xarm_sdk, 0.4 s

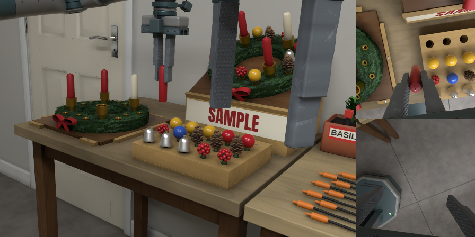R 456 -393 269, 0 0 -100, 0 -100 0, 128. L 604 268 195, 1 0 -100, 52 -85 0, 22. Base. Camera 244 -697 358, 38 89 -26, 92 -38 4
right.set_servo_cartesian([456.3, -393.4, 268.7, -179.8, 0.1, 0.0])
right.set_gripper_position(850)
left.set_servo_cartesian([604.4, 268.3, 195.3, 179.9, -0.3, 31.4])
left.set_gripper_position(149)
base.move(0.0, 0.0, 0.0)

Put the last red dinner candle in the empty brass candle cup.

right.set_servo_cartesian([456.3, -393.0, 268.9, -179.9, 0.1, 0.0])
left.set_servo_cartesian([511.8, 361.3, 194.5, 180.1, 0.1, 31.4])
left.set_gripper_position(3)
base.move(0.0, 0.1, 0.0)
